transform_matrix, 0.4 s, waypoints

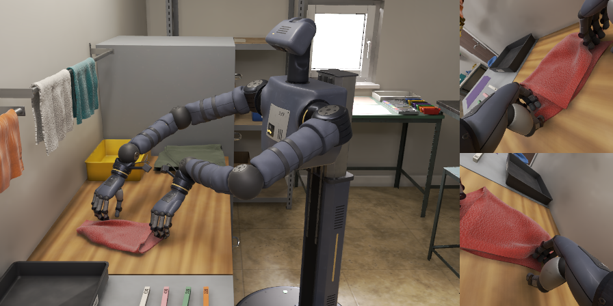R 663 -155 19, 4 3 -100, 84 55 5, 33, tips 15 23 124, 21 71 126, 4 70 125, -13 71 121, -28 73 110. L 534 11 16, 5 2 -100, -90 -42 -5, 18, tips 16 -32 123, 21 -64 125, 4 -66 125, -13 -62 122, -27 -64 109. Base. Camera 883 1256 731, -40 -85 -33, -91 42 1
right matrix: -0.548 0.835 0.045 0.663 0.837 0.547 0.030 -0.155 0.000 0.054 -0.999 0.019; gripper: 0.033; thumb: 0.015 0.023 0.124; index: 0.021 0.071 0.126; middle: 0.004 0.070 0.125; ring: -0.013 0.071 0.121; little: -0.028 0.073 0.110
left matrix: 0.425 -0.904 0.048 0.534 -0.905 -0.424 0.024 0.011 -0.001 -0.053 -0.999 0.016; gripper: 0.018; thumb: 0.016 -0.032 0.123; index: 0.021 -0.064 0.125; middle: 0.004 -0.066 0.125; ring: -0.013 -0.062 0.122; little: -0.027 -0.064 0.109
base: 0.000 0.000 0.000

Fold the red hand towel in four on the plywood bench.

right matrix: -0.562 0.827 0.006 0.664 0.827 0.562 0.003 -0.155 -0.001 0.006 -1.000 0.023; index: 0.021 0.070 0.125; middle: 0.004 0.071 0.125; little: -0.028 0.075 0.110
left matrix: 0.411 -0.910 0.047 0.534 -0.911 -0.411 0.024 0.011 -0.003 -0.052 -0.999 0.015; gripper: 0.020; thumb: 0.015 -0.029 0.124; index: 0.021 -0.064 0.124; middle: 0.004 -0.065 0.125; ring: -0.013 -0.060 0.122; little: -0.027 -0.063 0.109
